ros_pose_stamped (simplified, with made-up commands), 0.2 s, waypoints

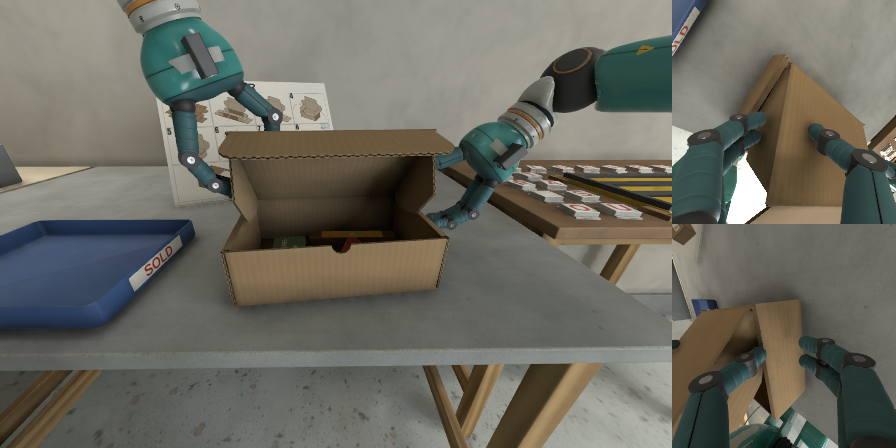R 553 -141 70, -3 68 -73, 4 -73 -68, 35, tips 0 -28 146, 12 24 147, -12 24 147. L 503 107 141, 15 -30 -94, 61 -72 33, 49, tips 0 36 146, 12 -27 146, -12 -34 147. Base. Head 0 26. Camera 196 1 218, 90 0 -44, 0 -100 0
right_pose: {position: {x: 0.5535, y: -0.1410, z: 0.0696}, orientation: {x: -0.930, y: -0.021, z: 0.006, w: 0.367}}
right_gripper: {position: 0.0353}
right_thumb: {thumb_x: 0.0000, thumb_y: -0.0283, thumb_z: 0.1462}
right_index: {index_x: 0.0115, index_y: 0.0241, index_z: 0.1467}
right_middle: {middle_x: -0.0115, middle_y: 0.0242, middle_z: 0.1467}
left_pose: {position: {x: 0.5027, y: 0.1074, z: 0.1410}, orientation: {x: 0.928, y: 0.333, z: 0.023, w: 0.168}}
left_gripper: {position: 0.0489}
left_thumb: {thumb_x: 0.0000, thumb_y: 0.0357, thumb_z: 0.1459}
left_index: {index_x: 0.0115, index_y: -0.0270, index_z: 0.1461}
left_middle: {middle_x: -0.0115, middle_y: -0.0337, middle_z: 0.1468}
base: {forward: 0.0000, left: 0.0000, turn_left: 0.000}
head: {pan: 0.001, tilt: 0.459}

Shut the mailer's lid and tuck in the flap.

right_pose: {position: {x: 0.5521, y: -0.1430, z: 0.0540}, orientation: {x: -0.936, y: -0.027, z: 0.016, w: 0.351}}
right_gripper: {position: 0.0207}
right_thumb: {thumb_x: 0.0000, thumb_y: -0.0138, thumb_z: 0.1435}
right_index: {index_x: 0.0115, index_y: 0.0244, index_z: 0.1468}
right_middle: {middle_x: -0.0115, middle_y: 0.0246, middle_z: 0.1468}
left_pose: {position: {x: 0.4938, y: 0.1128, z: 0.1446}, orientation: {x: 0.955, y: 0.294, z: 0.021, w: 0.038}}
left_gripper: {position: 0.0506}
left_thumb: {thumb_x: 0.0000, thumb_y: 0.0363, thumb_z: 0.1454}
left_index: {index_x: 0.0115, index_y: -0.0290, index_z: 0.1455}
left_middle: {middle_x: -0.0115, middle_y: -0.0362, middle_z: 0.1468}
base: {forward: 0.0000, left: -0.0001, turn_left: 0.000}
head: {pan: -0.001, tilt: 0.459}
